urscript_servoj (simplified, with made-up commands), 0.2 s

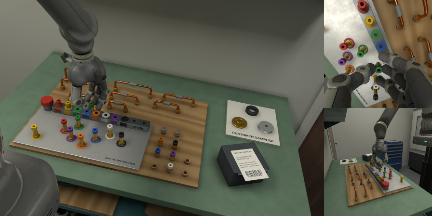R joints -31 40 -29 116 26 34 -7, 551 45 119, 6 -3 -100, 91 -41 6, 12, tips 0 -17 176, 30 9 177, 0 18 178, -30 6 177. Torso joints 927. Base. Camera -120 -318 758, 75 13 -65, 26 -96 9
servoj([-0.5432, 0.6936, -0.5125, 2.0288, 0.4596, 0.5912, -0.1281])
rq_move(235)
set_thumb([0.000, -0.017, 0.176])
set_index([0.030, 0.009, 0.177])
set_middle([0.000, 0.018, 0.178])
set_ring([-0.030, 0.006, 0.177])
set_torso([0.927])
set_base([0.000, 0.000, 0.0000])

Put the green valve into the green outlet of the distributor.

servoj([-0.6479, 0.7533, -0.5491, 1.9620, 0.4828, 0.6294, 0.0473])
rq_move(255)
set_thumb([0.000, -0.014, 0.175])
set_middle([0.000, 0.014, 0.177])
set_ring([-0.030, 0.007, 0.178])
set_base([0.000, 0.000, 0.0001])
